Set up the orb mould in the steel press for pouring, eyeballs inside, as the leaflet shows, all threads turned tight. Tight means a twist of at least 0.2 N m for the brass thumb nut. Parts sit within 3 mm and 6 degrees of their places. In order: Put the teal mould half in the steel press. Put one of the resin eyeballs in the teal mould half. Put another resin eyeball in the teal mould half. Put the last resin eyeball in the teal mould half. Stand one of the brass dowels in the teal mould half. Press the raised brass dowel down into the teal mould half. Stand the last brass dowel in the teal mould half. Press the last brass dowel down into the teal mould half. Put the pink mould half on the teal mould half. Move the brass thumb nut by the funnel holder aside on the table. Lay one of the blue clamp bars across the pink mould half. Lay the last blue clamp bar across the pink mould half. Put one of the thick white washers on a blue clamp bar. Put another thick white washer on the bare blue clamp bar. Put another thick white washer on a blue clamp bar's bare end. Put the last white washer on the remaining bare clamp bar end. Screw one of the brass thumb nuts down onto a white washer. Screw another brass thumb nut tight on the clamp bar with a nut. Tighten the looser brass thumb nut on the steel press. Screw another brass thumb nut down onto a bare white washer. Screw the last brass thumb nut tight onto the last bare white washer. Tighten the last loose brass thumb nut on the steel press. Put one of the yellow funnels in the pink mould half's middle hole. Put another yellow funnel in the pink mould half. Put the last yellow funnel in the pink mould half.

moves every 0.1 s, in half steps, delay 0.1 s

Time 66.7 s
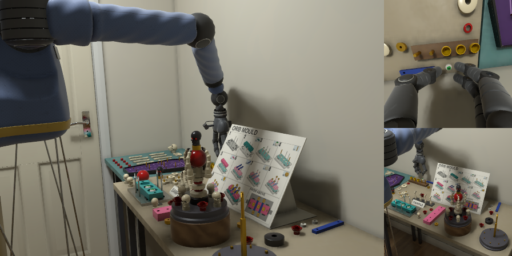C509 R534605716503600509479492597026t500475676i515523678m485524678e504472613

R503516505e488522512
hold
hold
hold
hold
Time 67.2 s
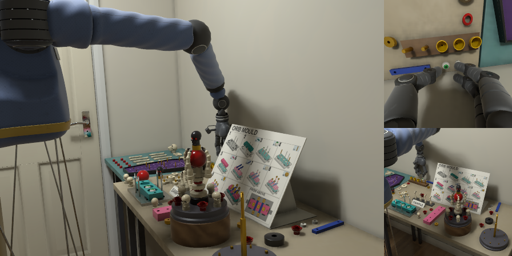C509 R535609719504599510479491597026t500475676i515523678m485523678e502476615

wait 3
R498508498t500501500m500499500
R498518498t500504499i500498499m500497499
R498530498e489542506
R498536500i500497499e487554506
R498538498i500498500m500498500e486552510
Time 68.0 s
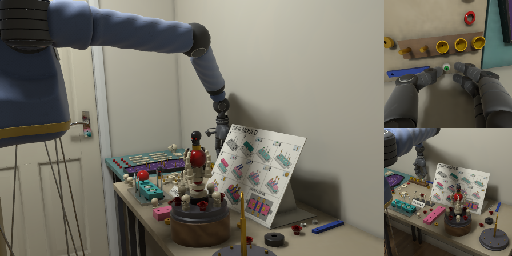C509 R536614718504599510479491597021t500478676i515522677m485521677e501483616

R498530500t500501500
R498518500t500501500
R498508500t500502500i500499500m500499500
R498502498m500499500
Rt500498501i500501501m500501501
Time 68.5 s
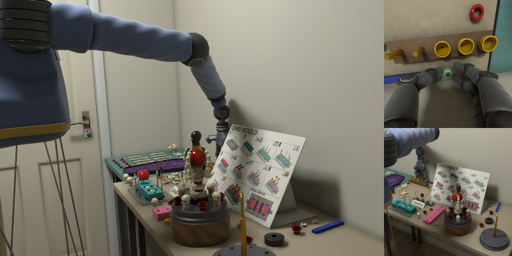C509 R536621718504599510479491597018t500480676i515520677m485520677e500487616

Rm500502501
Rt500502501i500498501m500498501
Rt500504500i500496500m500495500
Rt500504500i500495500
Rt500505500i500495500m500494500
Rt500499500i500495500m500500499
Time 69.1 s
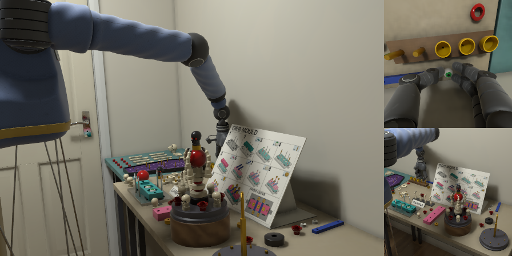C509 R536621718504599509479492597014t500482676i515518678m485518678e500487616

Ri500495500m500500499
Ri500495500
Ri500495500
Ri500495500
Rt500501500i500499500m500499500
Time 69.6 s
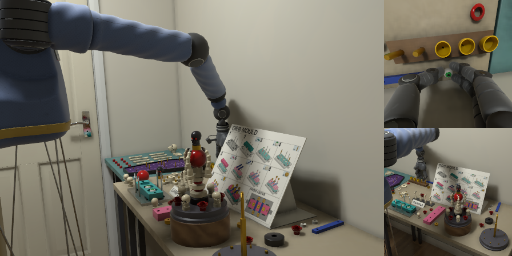C509 R536621718504599510479492597011t500481676i515511678m485518678e500487616

Rt500504499i500499499m500497499
hold
Ri500499499m500496499
hold
hold
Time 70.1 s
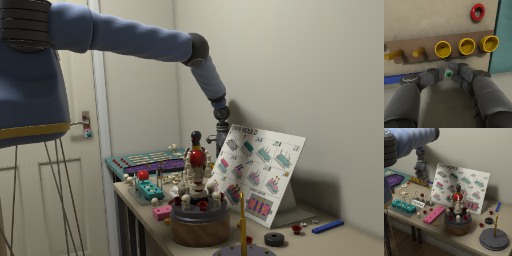C509 R536621718504599510479491597008t500482676i515508677m485518678e500487616

R498492500t500501500
R496482499500498500500
R496462499500492500500
R492446501500482500500t500503499m500497499
R471434502500462500500
R446432506500442500500
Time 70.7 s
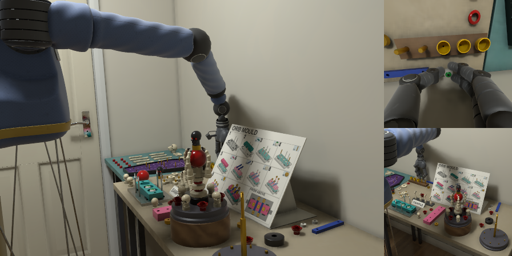C509 R535614718504599510473491596009t500482677i515508677m485518678e502482615

R422438506500428500500e501428506
R404448503500420502500e495430509
R393458500500416502500e499456504
R387468495500416502500e497468504
R387474486500416502500
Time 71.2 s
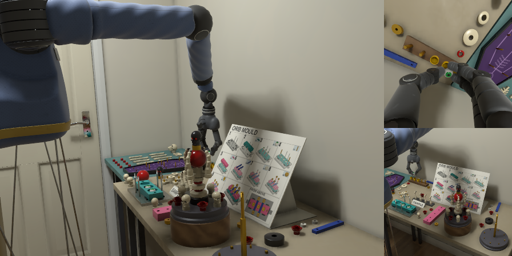C509 R514600719497599510420492560008t500482676i515508677m485518678e504464613

R386482478500416502500t500503499i500499500m500496499e490474511
R389486469500416500500e495476503
R393492459500414500500
R397496446498416502500t500504499e495482503
R400498438498416502500e500490498
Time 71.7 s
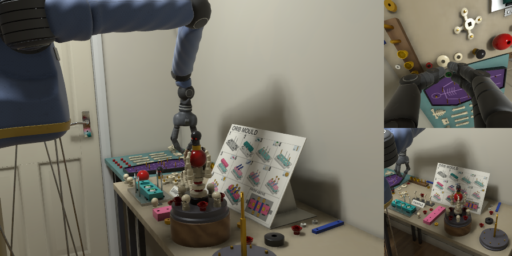C509 R486596712492600505401493486008t500482676i515507677m485518678e502453614

R408502427500416502500e498478498
R417504420500416502500e503486492
R425506411498416502500e508490487
R435508407498416502500e501478494
R445508400498416502500e501476492
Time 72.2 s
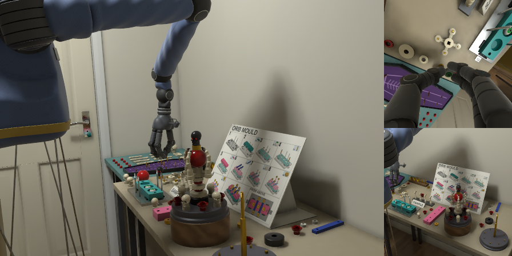C509 R461597690491600496445492417007t500483677i515507677m485518678e503446612

R449510397500416502500e511496481
R459514397500418500500e508494485
R467516400498420500500e503488492
R475518415498434500500e515514482
R480520430498448502500e517530480
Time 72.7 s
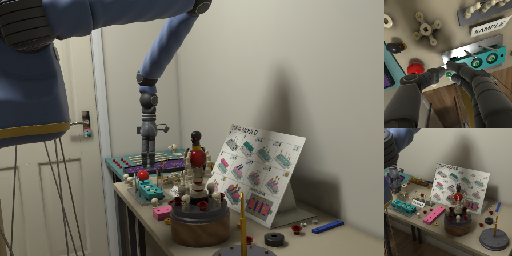C509 R451600666496600491510491401007t500483677i515507677m485518678e504443609

R488520458498466502500e512522490
R493516479498482500500
R495508493500492500500t500502499
R496502499500498500500
hold
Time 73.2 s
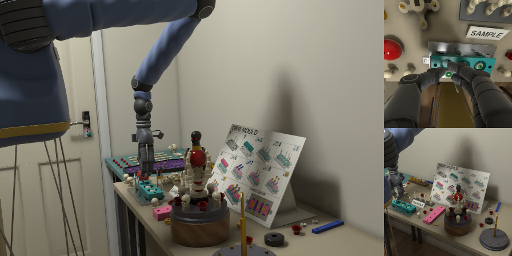C509 R449605655498599490538491408008t500483677i515507677m485518678e506448607

hold
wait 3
R500502500502500498500
R502508500509500497500
R502516498512500498500
R502522498516500498500
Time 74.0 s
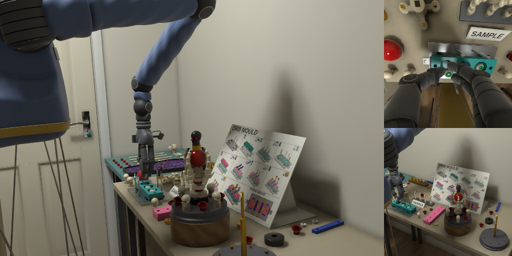C509 R449606655499600492538493408008t500482676i515507677m485518678e507448606

R500522498512500498500e518536474
R498520500e515542480
R496514501e513540484
R498508502e513536482
hold
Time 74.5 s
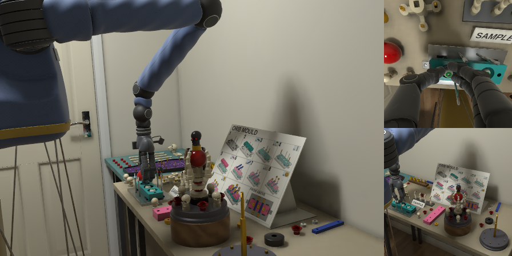C509 R450612655500600500538500408008t500482676i515507677m485518678e511457600

hold
hold
hold
Rm500497499
Rt500501500m500499500
Rt500499500i500501500m500501500
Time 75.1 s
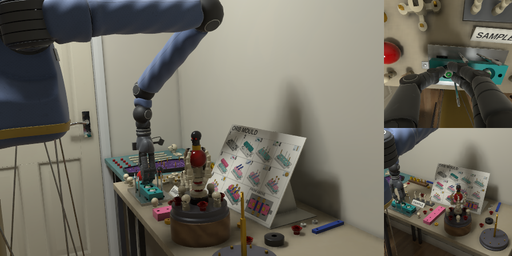C509 R450612655500600500538500408008t500483676i515507677m485518678e512459599

Rt500498500i500503500m500502500
R498500502t500496500i500504500m500504500
Rt500495500i500505500m500505500
Rt500492500i500513501m500508500
Rt500492500i500512501m500507500
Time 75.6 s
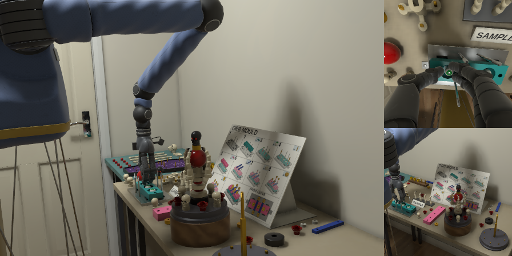C509 R450612655500600500538500408018t500477676i515513677m485522678e512459599

Rt500493500i500510501m500506500
Rt500495500m500504500
Rt500500501i500503500m500499500
R498496500t500502500i500501500
R498494500t500503500
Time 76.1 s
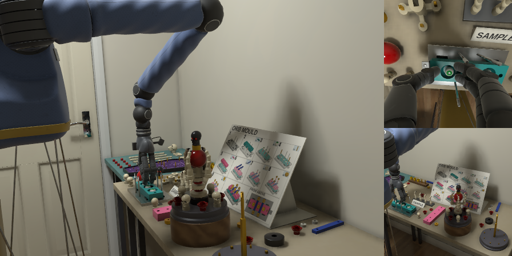C509 R450612655500600500538500408031t500471677i515522678m485527678e512459599

R498494502t500502499i500499500
hold
Rt500501500
Rt500501500m500499500
R498496500t500503500i500499500m500498500
R498486500t500509497i500495498m500493498
R498472502t500499500i500501500m500500501
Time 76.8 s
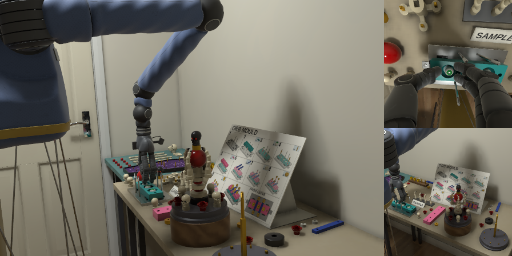C509 R450612655500600500538500408026t500475676i515522678m485525678e512458599

R494446501500496500500t500498501i500503501m500500501
R490426498500494498500m500502501
R484422498498492498500
R484428498498490498500i500501500e490438500
R501446506498490500500e495450493
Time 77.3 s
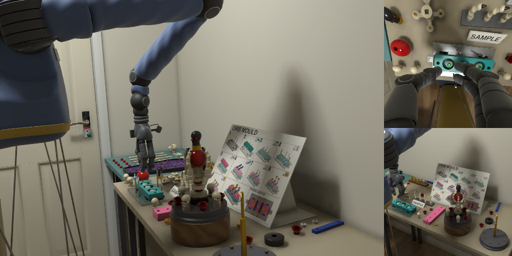C509 R448597654501600500542500409026t500475677i515523678m485523678e512447597

R522466516498492500500e500466488
R552488530498490500500e504484484
R577500540498488498500
R590508546498486498500
R592514547498484498500
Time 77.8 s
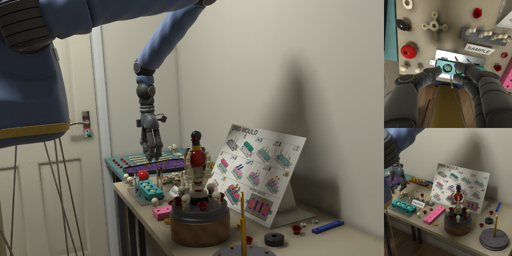C509 R458590660502600499550498413026t500475677i515524678m485523678e511438595

R594516547500484498500e502506498
R594516547501486496500e499506504
R596516547501486496500e499508506
R592518545501484496500e496514514
R596516545501484496500
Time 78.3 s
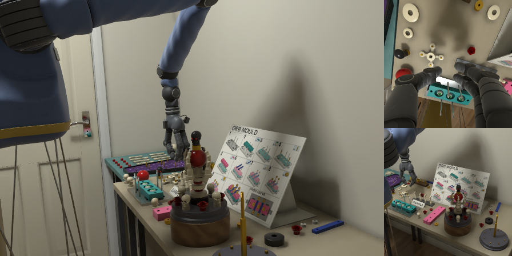C509 R486595673504600498563496422026t500475677i515524678m485523678e511440596

R596516545501486496500
R594516545501486496500
R594514545501484496500e502544510
R593512543501484494500e507558505
R589512538501486494500e508562503
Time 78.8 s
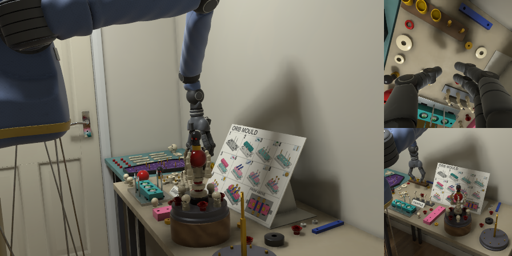C509 R512599685506600498573494432026t500475677i515524678m485523678e511448600

R572512533501490496500e500554512
R557510527501492496500e501546506
R536506518501494496500e501542504
R519506509e502536502
R507504505
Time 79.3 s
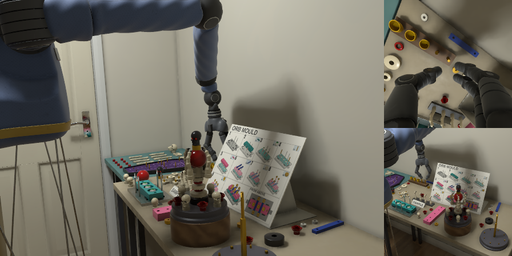C509 R528602691508600498578493438026t500475677i515524678m485523678e511458601

R500500502
hold
hold
hold
hold
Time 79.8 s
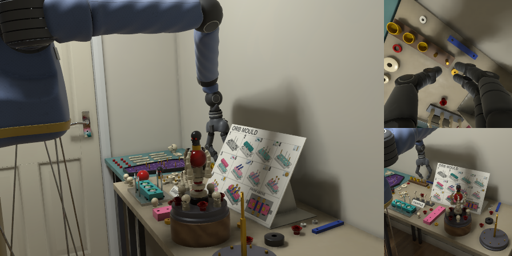C509 R529603692508600499578493438026t500475677i515524678m485523678e511459601

hold
R500506502t500502500i500499500m500499500
R502516502t500505499i500496499m500496499
R500526502t500501500i500499500m500499500
R500532502t500504499i500496499m500497499
R498532502t500501500i500499500m500499500
R496526501t500504499i500497499m500497499
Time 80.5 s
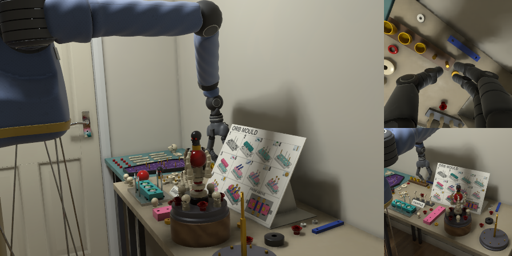C509 R530608692508600499578493438021t500478676i515522678m485521678e511463602

R498514502t500499500i500501500m500501500
R498506500t500499501i500500501m500501501
R498502500t500498501m500501501
hold
Rt500504500i500496500m500496500
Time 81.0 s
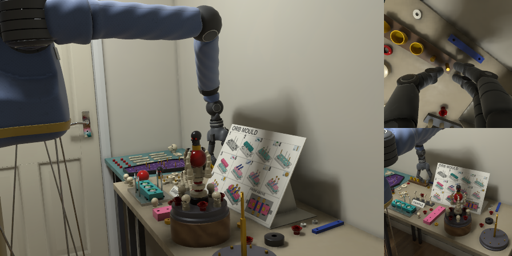C509 R530613692508600499578493438020t500478677i515521678m485521678e510467603

Rt500505500i500494500m500495500
Rt500505500m500495500
Rt500505500i500494500m500495500
Rt500505500i500494500m500495500
Rt500505500i500494500m500495500
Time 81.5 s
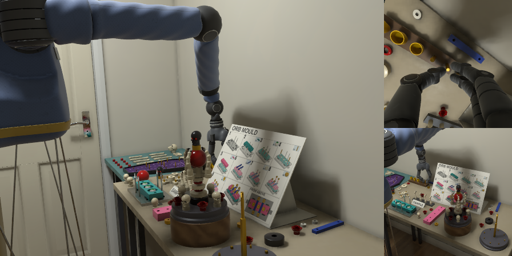C509 R530613692508600499578493438008t500484677i515514678m485515678e510467603

Rt500505500i500494500m500495500
Rt500500499i500499499m500495500
Rt500502499i500497498m500499499
Rt500505498i500494498m500498499
Rt500506498i500494498
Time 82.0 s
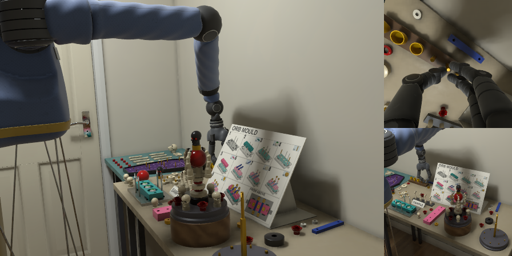C509 R530613692508600499578493438002t500486677i515512679m485509678e510467603

Rm500498499
hold
Ri500494497
hold
hold
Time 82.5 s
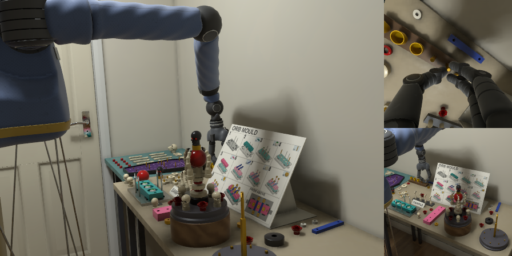C509 R530613692508600499578493438000t500488677i515511679m485508677e510467603

R498494502
R498490502
R496486501
R496482499
R498478500
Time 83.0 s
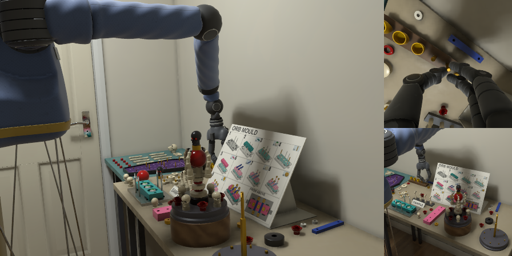C509 R529611692508600499578493438000t500488676i515511678m485508677e511465602

R500478500
R498482500
R498486500
R498490502
hold
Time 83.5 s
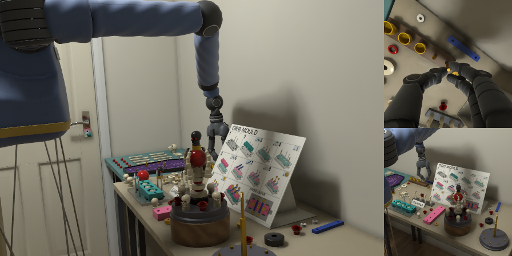C509 R530607692508600499578493438000t500488676i515512678m485508677e511463602

hold
hold
R496488499t500512494i500488495m500494497
R490480496t500523488i500479491m500486493
R473478492500504500500t500532481i500471486m500479489
R452482484500508498500t500525486i500474487m500486493
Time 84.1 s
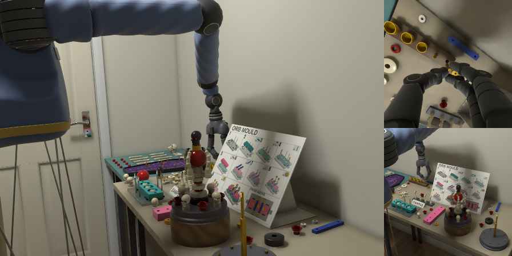C509 R527604691508600499577493437000t500491675i515512679m485501674e511460600

R425486476500512498500t500518490i500477489m500492496
R405488471498516498500t500512494i500481492m500497499
R398490466498518498500t500510495i500482492m500498499
R396490466499518496500t500514493i500480491m500495498
R396490464498516498500t500518491i500477489m500492496
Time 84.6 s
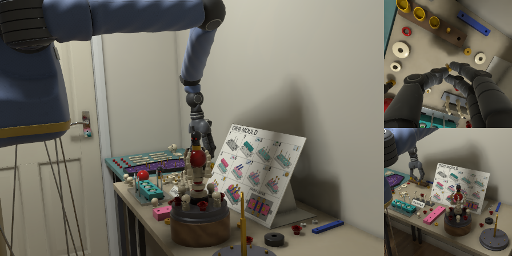C509 R507602684511599498569491428000t500491675i515512679m485502674e513458597

R392490467498516498500t500521489i500475488m500490495
R394492465496518497500t500524486i500472486m500488493
R394494467496518497500t500527484i500470484m500486492e488502522
R396492468496518497500t500528483i500469483m500485491
R396492466496516497500i500468483m500485492
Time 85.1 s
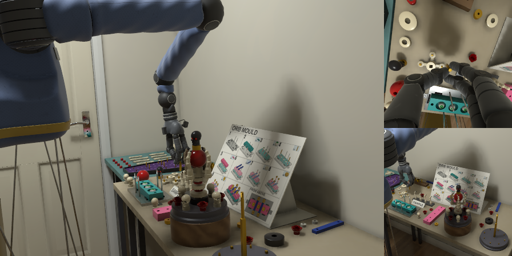C509 R480600675514599495556488418000t500492675i515512679m485500673e512458599

R394494465496516497500t500527484
R396498464496518497500
R400500468498518498500
R403500471498516498500
R419502473496512497500
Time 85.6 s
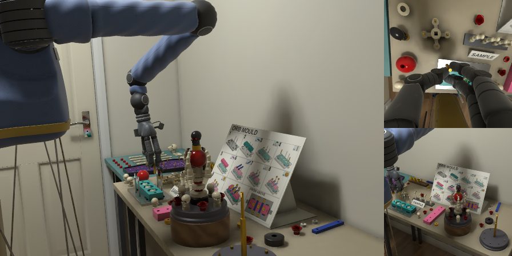C509 R453599666516598492543486411000t500492675i515512679m485500673e507461608

R434506480496510499500e480514535
R457506487498506500500t500525486i500469484m500487493
R477506492498504500500t500520489i500473486m500491495
R488504496t500515493i500477489m500495497
Rt500510496i500481492m500499500
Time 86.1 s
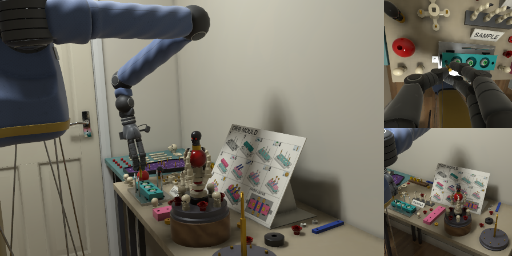C509 R441601661516598489536484408000t500492675i515512679m485500674e502464616

hold
Rm500498499
hold
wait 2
R506504501502500502500
R512510504
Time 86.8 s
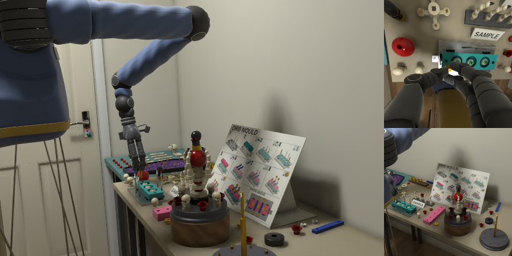C509 R441601662516598489536484408000t500490676i515512679m485501674e502465616

R510514504502500502500
R502514502502500502500
R498510500
R498506500
R498502500
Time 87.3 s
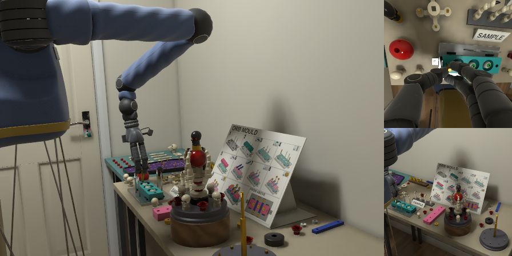C509 R443605662514599490537486408000t500490676i515512679m485501674e504467613

R498502500
R498504500
hold
hold
R498500502t500513494i500480490m500496498
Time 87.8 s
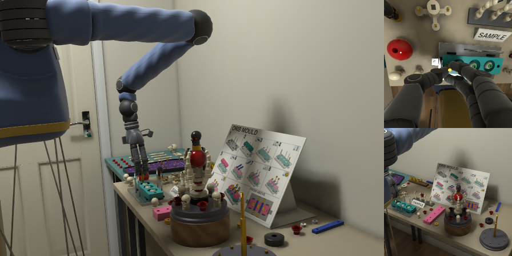C509 R443606662514599490537486408000t500490676i515512679m485501674e504468613

Rt500511495i500481491m500497499
hold
Rt500514493i500478489m500495497
Rt500513494i500480490m500496498
Rt500516493i500477489m500494497
Rt500511495i500481491m500498499
R498498500t500512494i500480490m500497498
R498492500
R498482500t500511495i500481491m500498499
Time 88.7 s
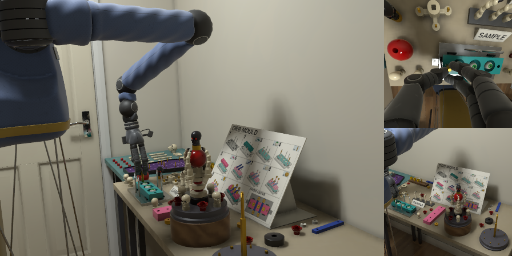C509 R443606662514599490537486408000t500490676i515512679m485501674e504468613

R496470499
R492466499498500498500
R488476498
R486488498498500498500
R490500498498500498500
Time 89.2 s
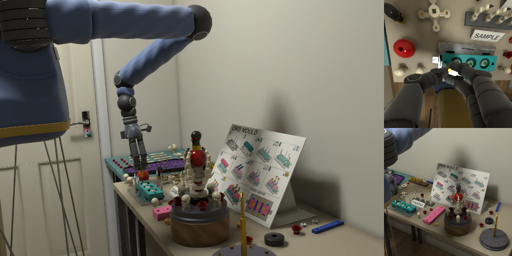C509 R442600662515598490537485408000t500490676i515511679m485501674e503464614

R494506499
R496506499500500498500
R498502500
hold
hold
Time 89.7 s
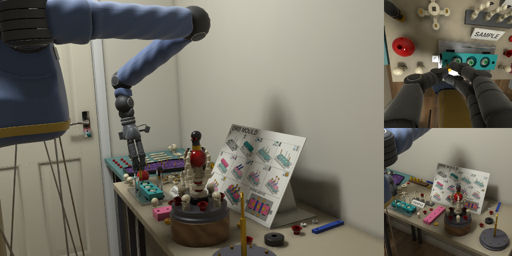C509 R441601661516598489536484408000t500490676i515511679m485501674e502465616

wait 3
R506504503502500502500
R512510504501500504500
R510514502501500504500
R504514501502500502500
R500510500502500502500
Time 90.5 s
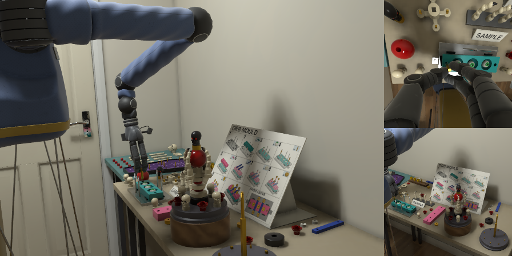C509 R443604662514599490537486408000t500490676i515511679m485501674e504467613

R498506500
R498502500
R496502501
R496504501
hold
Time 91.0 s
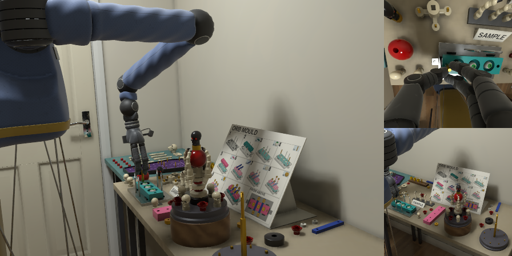C509 R443606662513599491537487408000t500490676i515511679m485501674e505469612

hold
Rt500514494i500478489m500495498
Rt500510496i500480491m500498499
hold
Rm500498499
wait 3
R500500500
hold
Rt500512495i500479490m500496498
